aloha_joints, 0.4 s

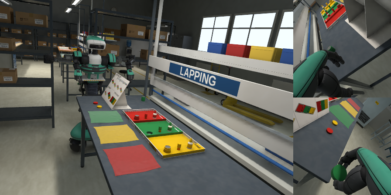R joints 93 82 -86 138 58 -71 63, 423 -236 989, 1 1 -100, 100 -2 1, 37, tips 16 19 124, 24 72 126, 6 71 125, -10 43 56, -22 42 51. L joints 64 105 -57 138 75 -54 38, 390 322 1002, 0 0 -100, -100 9 0, 66, tips 15 -6 124, 24 -87 125, 6 -87 125, -10 -40 66, -21 -39 59. Torso joints 262. Base. Camera 2519 -612 1491, -84 47 -27, 46 88 11
[1.112, 1.841, -0.999, 2.416, 1.305, -0.936, 0.658, 0.69, 0.015, -0.006, 0.124, 0.024, -0.087, 0.125, 0.006, -0.087, 0.125, -0.010, -0.040, 0.066, -0.021, -0.039, 0.059, 1.618, 1.429, -1.505, 2.409, 1.004, -1.244, 1.098, 0.39, 0.016, 0.019, 0.124, 0.024, 0.072, 0.126, 0.006, 0.071, 0.125, -0.010, 0.043, 0.056, -0.022, 0.042, 0.051, 0.262, 0.000, 0.000, 0.000]

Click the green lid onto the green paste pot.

[1.112, 1.838, -0.998, 2.416, 1.303, -0.940, 0.660, 0.69, 0.015, -0.006, 0.124, 0.024, -0.088, 0.125, 0.006, -0.087, 0.125, -0.010, -0.040, 0.066, -0.021, -0.039, 0.060, 1.617, 1.430, -1.505, 2.408, 1.005, -1.242, 1.096, 0.23, 0.016, 0.035, 0.121, 0.023, 0.064, 0.124, 0.006, 0.064, 0.123, -0.011, 0.042, 0.056, -0.021, 0.042, 0.051, 0.262, 0.001, -0.001, 0.000]
